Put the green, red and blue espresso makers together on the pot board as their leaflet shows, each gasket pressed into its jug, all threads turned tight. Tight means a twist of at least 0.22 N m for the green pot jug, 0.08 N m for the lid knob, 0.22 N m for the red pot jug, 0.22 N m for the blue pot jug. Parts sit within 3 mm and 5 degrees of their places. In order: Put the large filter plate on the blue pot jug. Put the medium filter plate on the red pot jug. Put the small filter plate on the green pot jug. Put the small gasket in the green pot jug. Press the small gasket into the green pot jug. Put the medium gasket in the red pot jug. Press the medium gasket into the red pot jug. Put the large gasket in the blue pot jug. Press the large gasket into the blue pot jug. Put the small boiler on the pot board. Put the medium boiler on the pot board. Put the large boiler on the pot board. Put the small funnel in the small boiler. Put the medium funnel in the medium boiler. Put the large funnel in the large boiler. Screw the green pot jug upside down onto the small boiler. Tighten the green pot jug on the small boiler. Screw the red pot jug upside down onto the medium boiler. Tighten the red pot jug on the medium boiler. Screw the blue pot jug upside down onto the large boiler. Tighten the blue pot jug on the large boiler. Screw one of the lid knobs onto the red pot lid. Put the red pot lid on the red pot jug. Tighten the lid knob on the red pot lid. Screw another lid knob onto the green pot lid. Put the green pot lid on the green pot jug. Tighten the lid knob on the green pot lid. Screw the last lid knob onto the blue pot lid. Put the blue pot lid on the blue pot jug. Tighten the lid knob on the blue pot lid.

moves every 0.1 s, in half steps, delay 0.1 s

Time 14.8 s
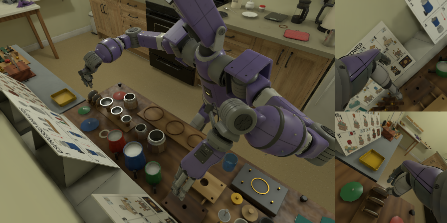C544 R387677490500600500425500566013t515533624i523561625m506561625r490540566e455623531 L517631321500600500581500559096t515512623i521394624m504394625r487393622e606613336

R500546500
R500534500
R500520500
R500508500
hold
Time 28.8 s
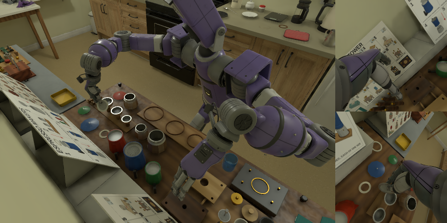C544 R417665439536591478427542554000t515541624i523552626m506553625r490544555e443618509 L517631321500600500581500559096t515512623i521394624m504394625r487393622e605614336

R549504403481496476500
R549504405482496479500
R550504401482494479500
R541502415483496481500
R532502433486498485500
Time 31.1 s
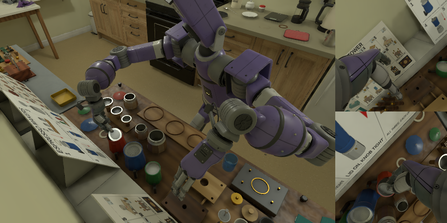C544 R434678405563568461444574539000t515541624i523552626m506553625r490544555e441629486 L517631321500600500581500559096t515512623i521394624m504394625r487393622e606613336

Rt500499500i500501500m500501500
Ri500502500m500501500
Rt500498500i500502500m500502500
Rt500498500i500503500m500503500
Rt500495500i500507500m500506500r500499502
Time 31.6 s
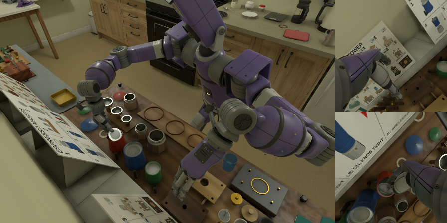C544 R434678405563568461444574539001t514539625i523554626m506555625r490544555e441629486 L517631321500600500581500559096t515512623i521394624m504394625r487393622e606613336

Rt501494500i500507500r500498505
Rr500497506
Ri500502500r500498507
Rr500499505
Rr500500504
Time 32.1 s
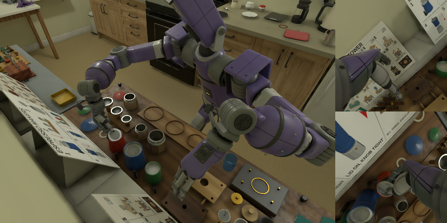C544 R434678405563568461444574539014t515532625i523562626m506561625r490541562e441629486 L517631321500600500581500559096t515512623i521394624m504394625r487393622e606613336

Rr500500502
R495494502
R489488507
R487484508
R489480507
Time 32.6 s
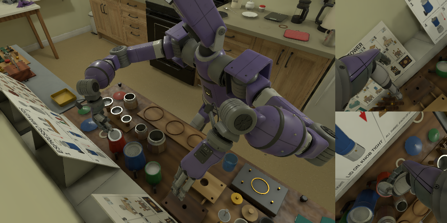C544 R433676405563568461444574539014t515532625i523562626m506561625r490540566e441628486 L517631321500600500581500559096t515512623i521394624m504394625r487393622e606613336

R487468506
R487460508
R491464507
R494474504
R497486501
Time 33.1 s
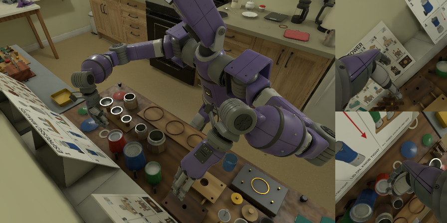C544 R430668407562568461444574539014t515532625i523562626m506561625r490540566e440625487 L517631321500600500581500559096t515512623i521394624m504394625r487393622e606613336

hold
hold
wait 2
R483506541509502512500
R467510582518504521500e501484556
R461512599520504526500e503482563
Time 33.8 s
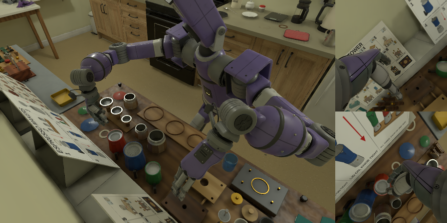C544 R428667411560571463442571541014t515532625i523562626m506561625r490540566e440623489 L517631321500600500581500559096t515512623i521394624m504394625r487393622e606613336

R463514599520504526500e507484564
R463514599522504527500e510492561
R461514599522506527500e514494562
R461516597520506526500e516494561
R461514597520504526500e518494557
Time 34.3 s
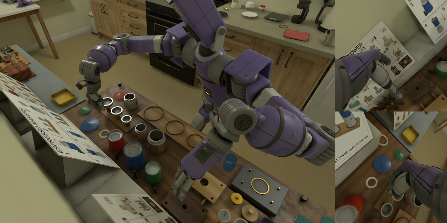C544 R418671436541588475430548554014t515532625i523562626m506561625r490540566e443620507 L517631321500600500581500559096t515512623i521394624m504394625r487393622e606613336

R464514595520504526500e520494556
R464514595520506528500
R461516597520506528500
R463516591518506526500
R471512577513504522500
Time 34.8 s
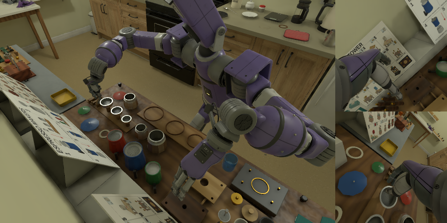C544 R406675463515598491425518564014t515532625i523562626m506561625r490540566e449619522 L517631321500600500581500559096t515512623i521394624m504394625r487393622e605614336

R481510553509502516500
R491506526506502508500
R497502508
hold
hold
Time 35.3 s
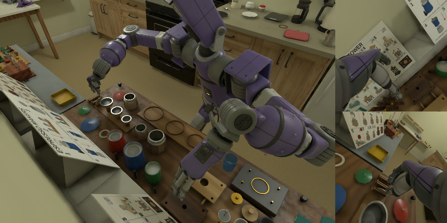C544 R400678479500600500426500567014t515532625i523562626m506561625r490540566e452619529 L517631321500600500581500559096t515512623i521394624m504394625r487393622e605614336

hold
R498528499
R496554501499500502500
R497556501
R499548502
R500534500
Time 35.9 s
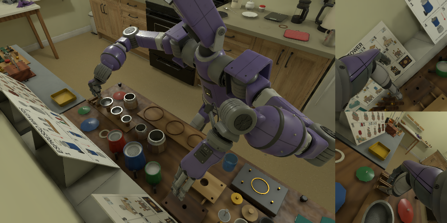C544 R399685479500600500426500567014t515532625i523562626m506561625r490540566e452622528 L517631321500600500581500559096t515512623i521394624m504394625r487393622e605614336

R500520500
R500508500
hold
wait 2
Rt500506500i500494500m500495500
hold
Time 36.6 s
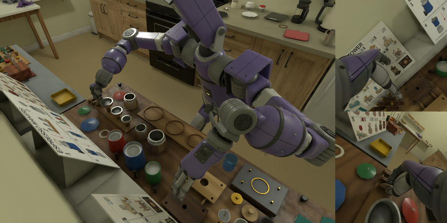C544 R399692479500600500426500567014t515532625i523562626m506561625r490540566e452624527 L517631321500600500581500559096t515512623i521394624m504394625r487393622e605614336

Rt500506500i500494500m500495500
Rt500506500i500493500m500494500
Rt500505500m500495500
Rt500503499i500497499m500498499
R500488500t500507497i499496498m500498498r500500499e498488499
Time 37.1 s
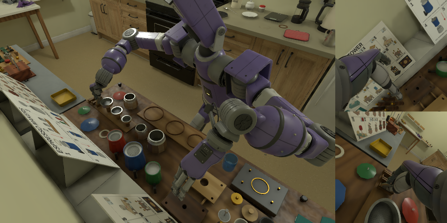C544 R399692479500600500426500567000t515539625i524554627m506554626r490540566e452624527 L517631321500600500581500559096t515512623i521394624m504394625r487393622e605614336

R501466498t501512495i499495497m500496497r500500497
R502446494i499497498
R507434492501498498500i499498498m500497499r500500497
R514422479502494494500i500499499r500500497
R527416461503492492500t502511496
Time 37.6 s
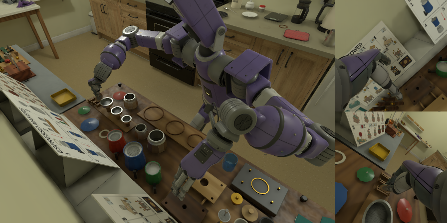C544 R400681478500600500425500566000t515539624i523550626m506553625r490540563e452620528 L517631321500600500581500559096t515512623i521394624m504394625r487393622e605614336

R542430436501488490500i500499499r500500497
R553460417501484485500
R561484407500480481500i499499499r500501497e470494441
R562494403500480481500e470494430
R565496400500480483500e471482426
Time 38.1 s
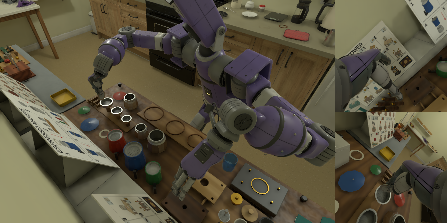C544 R412666460511599502418508556000t515539624i523550626m506553625r490541558e446617518 L517631321500600500581500559096t515512623i521394624m504394625r487393622e606614336

R564500404498480482500i500499499m499496498r500501499e476464424
R562498403498480482500e481452423
R562496403498480482500e486456414
R563496406496480482500
R564496404496480482500
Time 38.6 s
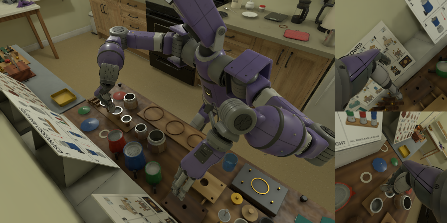C544 R431665433526596504411522539000t515539624i523550626m506553625r490542557e440608496 L517631321500600500581500559096t515512623i521394624m504394625r487393622e605614336

R563498406494482481500
R564498404494482481500e505504415
R564498404493482483500e510498419
R564498404493482483500
R563500406492482482500
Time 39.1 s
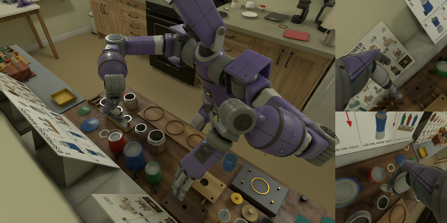C544 R449664406542591506411539522000t515539624i523550626m506553625r490542557e441608472 L517631321500600500581500559096t515512623i521394624m504394625r487393622e605614336

R564502404492482482500
R565502402490482481500
R564508404490484481500e535514419
R563516406490484481500e540514423
R563520406490484481500
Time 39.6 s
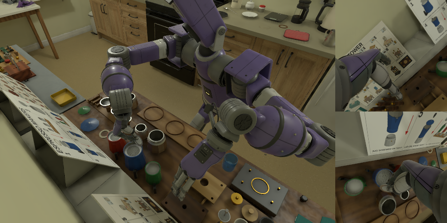C544 R467665380556583509417555503000t515539624i523550626m506553625r490542557e449612450 L517631321500600500581500559096t515512623i521394624m504394625r487393622e605614336

R555518416490486486500
R542516436491490488500
R527510461
R510504484497498497500t503512496i500500499r500501499
hold
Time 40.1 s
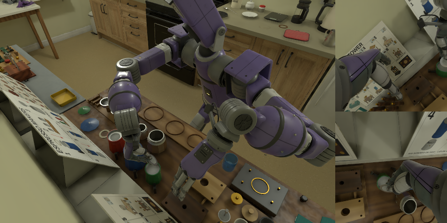C544 R481669360565575510425566490000t515539624i523550626m506553625r490542557e460617433 L517631321500600500581500559096t515512623i521394624m504394625r487393622e605614336

hold
hold
hold
R496518499511514500500
R495536496522524499500
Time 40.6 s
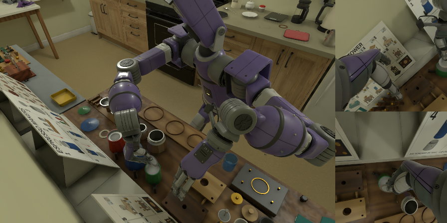C544 R481669360565575510425566491000t515539624i523550626m506553625r490543556e460617433 L517631321500600500581500559096t515512623i521394624m504394625r487393622e605614336

R499544496517518500500
R501542498
R499532502
R499522502
R500514500
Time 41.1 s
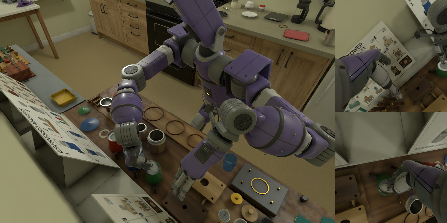C544 R481679359567574510426567505000t515539624i523550626m506553625r490543556e465622429 L517631321500600500581500559096t515512623i521394624m504394625r487393622e605614336

R501510498
hold
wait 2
Rt502506498m500498499
Rt500499500m500499500
Ri500501501m500501500
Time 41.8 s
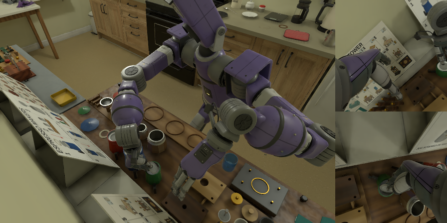C544 R481681359567574510425566505000t515539624i523550626m506553625r490543556e465623429 L517631321500600500581500559096t515512623i521394624m504394625r487393622e605614336

Rt500499500i500503501m500502500
Rt500499500i500504501m500503500
Rt500498500i500503501m500503500
Rt500494500i500510500m500507500r500498504
Rt501496500m500505500r500499505
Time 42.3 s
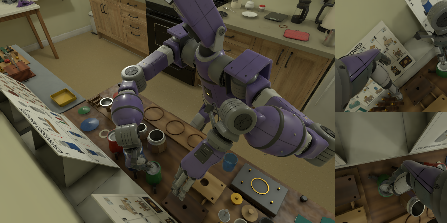C544 R481681359567574510425566505003t514536625i523553626m506556625r490543556e465623429 L517631321500600500581500559096t515512623i521394624m504394625r487393622e605614336

Ri501509500r500499505
Ri500503499r500499506
Ri500500499
Ri500499499r500499504
R496498501m501500500
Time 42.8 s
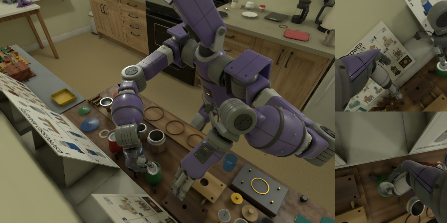C544 R481681359567574510425566505014t515532625i523562626m506561625r490541564e465623429 L517631321500600500581500559096t515512623i521394624m504394625r487393622e605614336

R492490499501500498500
R488484498
R488482498
R487474500
R485462499e499472497
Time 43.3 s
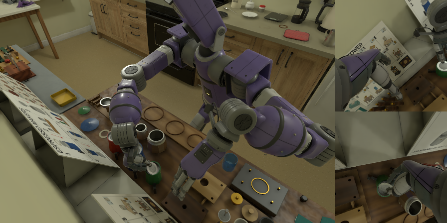C544 R479679359567573510426567505014t515532625i524561625m507561625r490540566e465622429 L517631321500600500581500559096t515512623i521394624m504394625r487393622e605614336

R488460498
R494470498
R496480499
hold
hold
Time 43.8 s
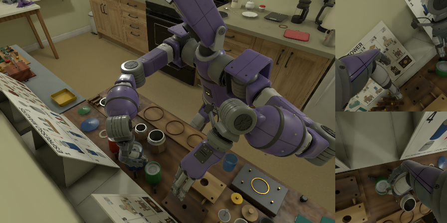C544 R476670359567573510426567505014t515532625i524561625m507561625r490540566e465616428 L517631321500600500581500559096t515512623i521394624m504394625r487393622e606613337

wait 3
Rt500499500i500502501
Rt499490502i499513503m499493494
Rt499474502i496529502m498482476
Rt500463499i494537498m499484461
Rt501466497i494531496m500492463
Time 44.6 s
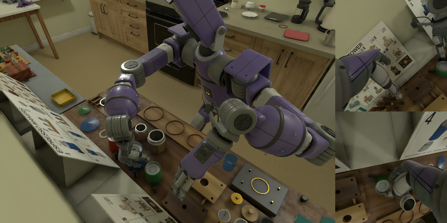C544 R476669359567573510426567505033t514516627i522582628m505547610r490540566e465616428 L517631321500600500581500559096t515512623i521394624m504394625r487393622e606613337

Rt501478496i495517496m501500474
Rm501500488
Rm501499494
hold
R483502519500498506500t500510501i500495501m500500499
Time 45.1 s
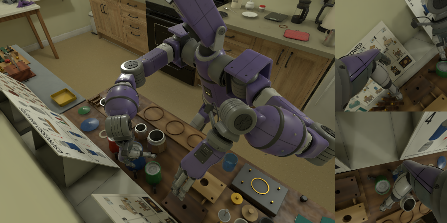C544 R476669359567573510426567505071t515488623i515605624m506543575r490540566e465616428 L517631321500600500581500559096t515512623i521394624m504394625r487393622e606613337

R457506555496496518500t500515501i500490501
R438510580493496525500t500515498i500488501
R433512587493496525500t499512493i499487495e431488592
R436512585493494525500t500513485i499487488
R436512583493494525500t501511485i501487483
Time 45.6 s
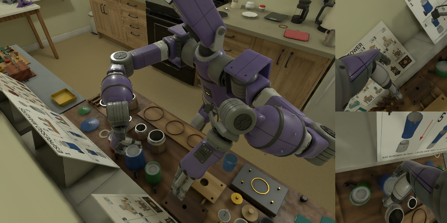C544 R464672374554584508416554501047t515505622i515591624m506543575r490540566e451615445 L517631321500600500581500559096t515512623i521394624m504394625r487393622e606614337

R433510587494494528500t501511489i501489487
R434512585495494526500t502512495i502490494e470490591
R436514583495494526500i501490499e477490589
R436514583495494526500t501507500i501494500e483496589
R436518583495494526500t500503499i501495498m500500498r500500499e489502591
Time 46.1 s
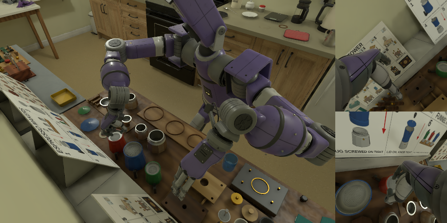C544 R443676399528596504404528492017t517525606i517570608m506543575r490540566e441613471 L517631321500600500581500559096t515512623i521394624m504394625r487393622e606613337

R437524582497496527500t499495500i500498500m500500499r500500501e494506587
R443540575498496525500t499499500i500496500e500516578
R448560569496496522500t500501500i500497501m500500501r500500501e504528572
R459564555498496518500e506528555
R468554542497496514500t501504500e506524536
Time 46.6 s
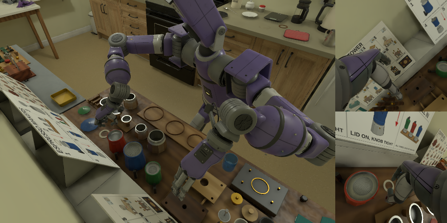C544 R427685418507600501401507487015t517525606i517566608m506543574r490540566e440616494 L517631321500600500581500559096t515512623i521394624m504394625r487393622e606613337

R481536525499498508500t501508497i502492496m500500499r500500498
R492514512t500501500i500499500m500501500r500499500
Rt500503499i500497499r500500499
Rt500498502i499504502m500500501r500500501
R501500498t500499501
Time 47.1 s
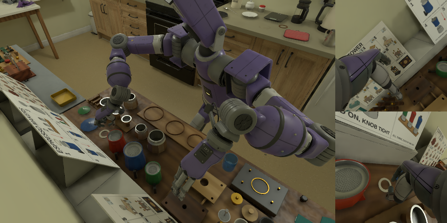C544 R422693424500600501401501486008t517530605i518562607m506544574r490540566e441620499 L517631321500600500581500559096t515512623i521394624m504394625r487393622e606614336

hold
hold
hold
R500524500497500501500
R501546498
R500552500
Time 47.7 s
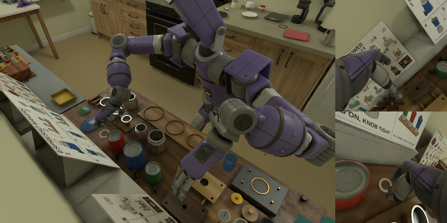C544 R422695424500600500401500486009t517529606i518564608m506543574r490540566e441621499 L517631321500600500581500559096t515512623i521394624m504394625r487393622e606614336

R500544500
R500534500e501512492
R501524498e500506494
R500514500e500504494
R501510503
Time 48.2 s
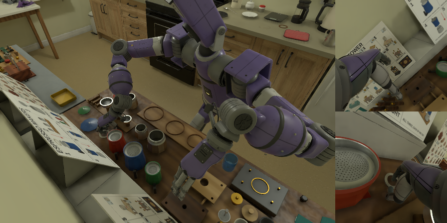C544 R422706424500600500401500486009t517529606i518564608m506543574r490540566e441626496 L517631321500600500581500559096t515512623i521394624m504394625r487393622e606613336

R500504500
hold
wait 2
Rt500505500i500495500
hold
Ri501495500
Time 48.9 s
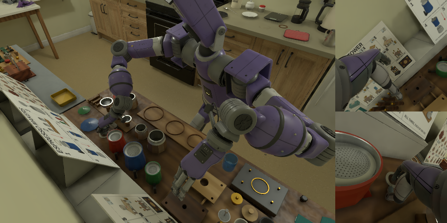C544 R422707424500600500401500486009t517529606i518564608m506543574r490540566e441626496 L517631321500600500581500559096t515512623i521394624m504394625r487393622e606613336

Rt500502500i501495500
Ri501495500
Rt500501500i500495500
Rt500503500i500495500
Rt500503500i500495500
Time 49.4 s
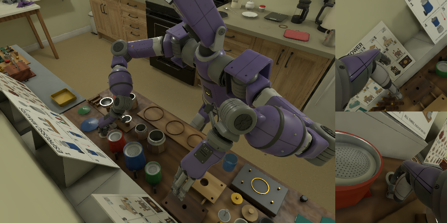C544 R423707424500600500401500486000t517535607i519555608m506543574r490540566e441626496 L517631321500600500581500559096t515512623i521394624m504394625r487393622e606613336

Rt500500499i500499499
R500504500t501503497i501497497m500500498r500500498
Ri501496497m500500497r500500497
Rt501504498m500500497
Rm500500497r500500497
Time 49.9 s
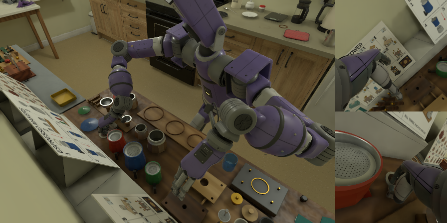C544 R422708424500600500401500486000t518535606i519554608m506543573r490540564e441627496 L517631321500600500581500559096t515512623i521394624m504394625r487393622e606613336

Rm500500497r500500497
Rm500500497
Rm500500497r500500497
hold
Rm500500497r500501498
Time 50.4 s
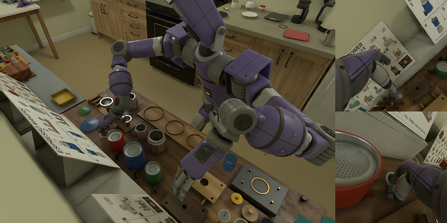C544 R422708424500600500401500486000t518535606i519554608m506543568r490540560e441627496 L517631321500600500581500559096t515512623i521394624m504394625r487393622e606613336

hold
R503486499
R503464497m500501499r500501499
R510436491
R521412482501498498500e494458498
R531400473503496499500e493452489
